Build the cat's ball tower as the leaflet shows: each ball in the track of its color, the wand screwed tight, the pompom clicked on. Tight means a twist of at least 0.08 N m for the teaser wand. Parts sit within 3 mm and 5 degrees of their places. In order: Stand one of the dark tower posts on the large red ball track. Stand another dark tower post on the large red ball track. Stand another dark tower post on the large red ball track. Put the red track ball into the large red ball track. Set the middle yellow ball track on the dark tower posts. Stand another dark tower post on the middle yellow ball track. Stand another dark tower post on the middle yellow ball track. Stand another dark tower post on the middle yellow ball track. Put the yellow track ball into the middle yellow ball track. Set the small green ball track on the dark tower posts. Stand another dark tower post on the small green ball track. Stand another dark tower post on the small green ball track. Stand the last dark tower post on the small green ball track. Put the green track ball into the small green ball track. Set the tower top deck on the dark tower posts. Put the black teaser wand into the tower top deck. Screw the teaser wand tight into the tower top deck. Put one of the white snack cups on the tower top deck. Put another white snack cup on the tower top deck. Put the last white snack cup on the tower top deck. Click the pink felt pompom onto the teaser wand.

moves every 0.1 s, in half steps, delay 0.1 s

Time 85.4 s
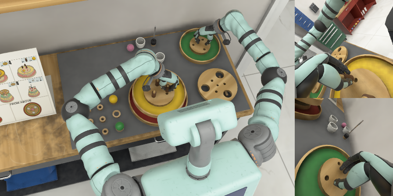C563 R581792468503600499406503533024t512521605i517557605m503558605e635751398 L537773398500600499400500491010t512473604i520452605m505447605e457738354

hold
L502504496498500504500
L500512494496500508500
L500512494
L499512496500500503500
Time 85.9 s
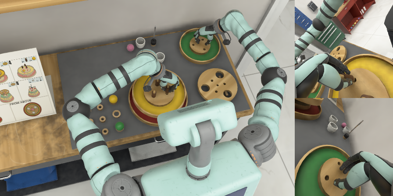C563 R581792468503600499406503533024t512521605i517557605m503558605e635751398 L538775397497600498400497491010t512473604i520452605m505447605e458738355

L499512496
L499510498500500500500
L499504498
hold
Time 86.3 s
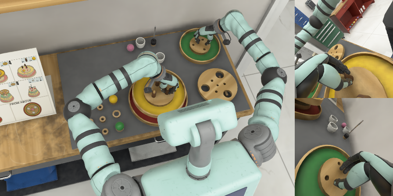C563 R581792468503600499406503533024t512521605i517557605m503558605e635751398 L538778397496600497400496491010t512473604i520452605m505447605e458740355

hold
Lt501494498i500502499
L499496498t500498500i500501500m500501500
Lt500501500i500499500m500499500
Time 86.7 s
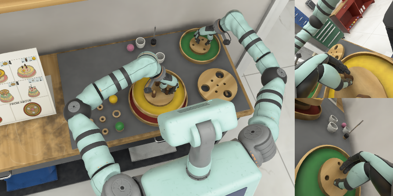C563 R581792468503600499406503533024t512521605i517557605m503558605e635751398 L538778397496600497400496491010t512473604i520452605m505447605e458740355

L499492496t500501500i500499500m500498500
L499478496t500502500i500498500m500498500
L497462497500498500500t500502500i500497500m500498500
L489450496500492500500t500505500i500492500m500495500
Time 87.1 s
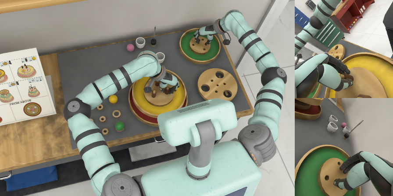C563 R581792468503600499406503533024t512521605i517557605m503558605e635751398 L538776397496600497400496491014t512475605i520451605m505445605e458739355

L475446498502484499500t500510500i500487500m500490500
L445456497502474499500t501515500i500483500m500485500
L415470496500468497500i500487500m500489500
L400486496500466497500m500494500
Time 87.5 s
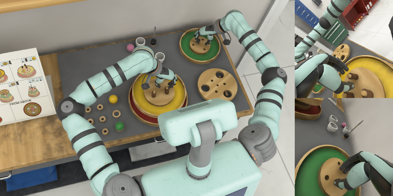C563 R581792468502600499406502533024t512521605i517557605m503558605e635751398 L531766397497600498402496479034t512483605i520438605m505436606e452732351

L395498497502464499500i500497500
L397514496500464500500
L401526495500464500500e446504436
L405542496502464499500
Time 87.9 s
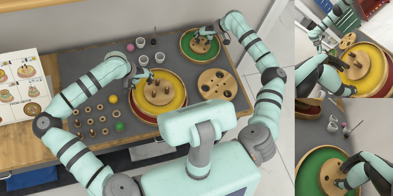C563 R581792468503600499406503533024t512521605i517557605m503558605e635751398 L509766397499600498412498453048t513491605i520431605m505430606e437731337

L412552496503464500500
L424556497501466502500
L436556496500472500500
L456550498500480500500
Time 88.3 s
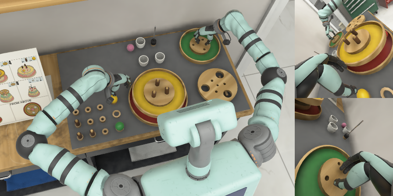C563 R581792468503600499406503533024t512521605i517557605m503558605e635751398 L489778397500600499428499431048t513491605i520431605m505430606e427735324

L476540497501486502500
L490522498
hold
L500498497
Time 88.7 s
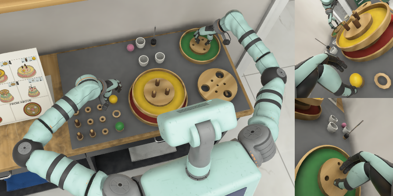C563 R581792468503600499406503533024t512521605i517557605m503558605e635751398 L483787396500600500436500423048t513491605i520431605m505430606e425738319

hold
L500500497t500496500i500503500m500503500
L502512499t500494500i500505500m500505500
L502526499i500505500m500505500
L500532497t500495500i500505500m500506500
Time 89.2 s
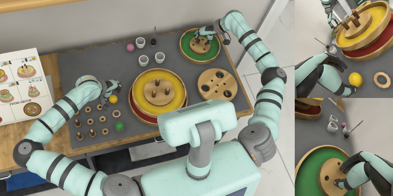C563 R581792468503600499406503533024t512521605i517557605m503558605e635751398 L483788396500600500436500423043t513489605i520433605m505432606e425739319

L500530497t500496500i500505500m500506500
L500518497t500496500i500505500m500506500
Lt500496500i500505500m500506500
Lt500496500i500501500m500501500
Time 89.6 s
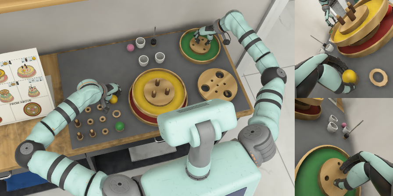C563 R581792468503600499406503533024t512521605i517557605m503558605e635751398 L483795396500600500436500423032t513483605i520438606m505439606e425743320

Lt500498499i500502499m500502499
Lt500494499i499504499m500504498
Lt500492498i499505499m500505498
hold
L499496498
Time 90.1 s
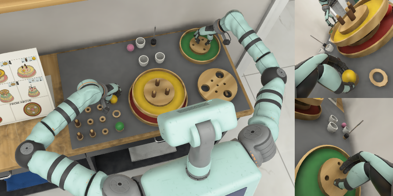C563 R581792468503600499406503533024t512521605i517557605m503558605e635751398 L483795396500600500436500423030t513482604i520439605m505440605e425743320

L499484498
L500472497
L508460494500504500500
L519450492500510500500
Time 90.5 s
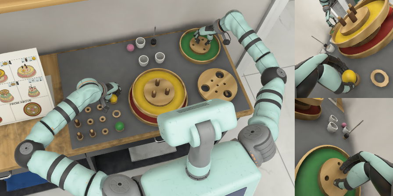C563 R581792468503600499406503533024t512521605i517557605m503558605e635751398 L483792396500600499436500423029t513482604i520440605m505440605e425741319

L538442486500514500500
L555438482500518500500
L569436476500522500500
L579438472500524500500
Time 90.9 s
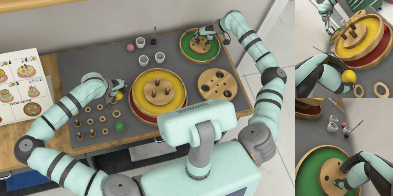C563 R581792468503600499406503533024t512521605i517557605m503558605e635751398 L491780394500600500428500430029t513482604i520440605m505440605e427736322

L586448469500524500500
L592462466500524497500
L596478465500522497500
L598490467500522500500
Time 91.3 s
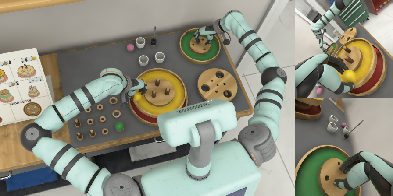C563 R581792468503600499406503533024t512521605i517557605m503558605e635751398 L510769388500600500417500445029t513482604i520440605m505440605e432731331

L593504468500524500500
L585518470499522498500e544510549
L559534476500518497500
L531546484502514499500
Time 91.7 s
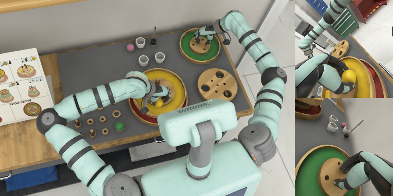C563 R581792468503600499406503533024t512521605i517557605m503558605e635751398 L530771381499600500408499460029t513482604i520440605m505440605e442731343

L512542492
L502532496
L497516497
hold
